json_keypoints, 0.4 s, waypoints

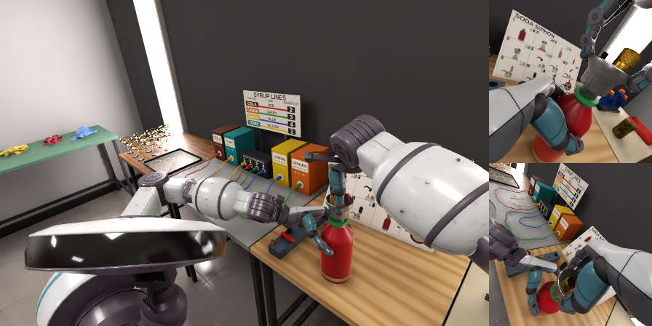R 689 -4 1137, 0 0 -100, 81 59 0, 65, tips 22 13 153, 30 98 154, 6 99 154. L 688 -10 987, 0 -87 -49, -100 0 1, 84, tips 21 -6 153, 30 -109 155, 5 -112 154. Base. Camera 117 -340 1577, 55 72 -43, 76 -65 -11
{"right": {"points": [688.2, -4.3, 1257.3, 654.0, -29.1, 1137.1, 723.1, 21.2, 1137.5], "thumb": [22.1, 12.9, 153.3], "index": [30.5, 98.3, 154.5], "middle": [6.0, 99.2, 154.5]}, "left": {"points": [688.0, 94.1, 1046.1, 636.1, -10.5, 987.3, 740.1, -10.1, 986.6], "thumb": [21.0, -6.0, 153.2], "index": [29.6, -108.8, 154.6], "middle": [5.4, -111.9, 154.5]}, "base": [0.0, 0.0, 0.000]}

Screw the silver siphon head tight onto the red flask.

{"right": {"points": [688.9, -3.9, 1252.4, 659.8, -24.7, 1132.5, 717.3, 16.5, 1132.3], "thumb": [24.1, 44.7, 148.3], "index": [30.0, 78.1, 151.4], "middle": [5.7, 87.8, 152.3]}, "left": {"points": [687.9, 94.1, 1046.3, 643.3, -10.5, 987.4, 732.7, -10.1, 986.8], "thumb": [23.1, -36.7, 151.1], "index": [29.0, -88.7, 153.7], "middle": [5.7, -98.7, 153.4]}}
